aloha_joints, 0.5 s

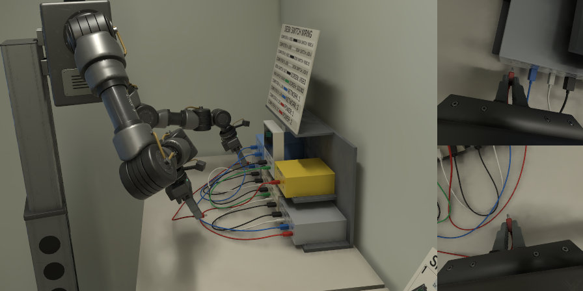R joints 11 42 -57 125 -63 -82 139, 311 -253 885, 42 -9 -91, -21 -98 0, 10. L joints 24 -3 6 64 -4 -63 -13, 644 236 845, 42 -8 -90, -21 -98 0, 10. Torso joints 927. Base. Camera -5 -1502 1486, 29 91 -29, 95 -31 -5
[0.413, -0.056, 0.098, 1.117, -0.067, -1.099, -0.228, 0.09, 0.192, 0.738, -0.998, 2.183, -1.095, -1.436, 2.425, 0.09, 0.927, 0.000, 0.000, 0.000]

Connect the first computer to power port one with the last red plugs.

[0.486, -0.053, 0.085, 0.993, -0.053, -1.049, -0.225, 0.00, 0.189, 0.735, -0.988, 2.178, -1.094, -1.431, 2.415, 0.00, 0.927, 0.000, 0.000, 0.001]
